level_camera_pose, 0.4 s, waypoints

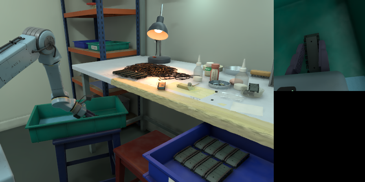R -248 471 974, 75 63 21, 27 0 -96, 32. Base. Camera 1016, -1 32 95, 100 2 0
R438618493575563521527500404032 B500500500

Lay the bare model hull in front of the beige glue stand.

R453587476579560495489507401028
